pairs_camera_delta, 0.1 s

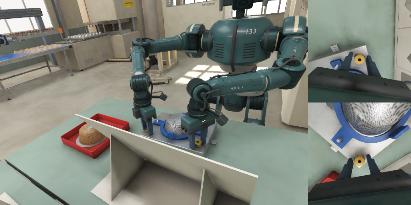R -27 114 738, 12 89 44, 48 34 -81, 41. L 157 146 632, 10 89 45, -87 30 -39, 40. Base. Camera 478, -11 -88 -45

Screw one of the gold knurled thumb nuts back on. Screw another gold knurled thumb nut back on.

R: position x=+0 y=+0 z=+0 grip=-37 | L: position x=+0 y=+0 z=+0 grip=-37 | base forward=+0 left=+0 turn_left=+0.0
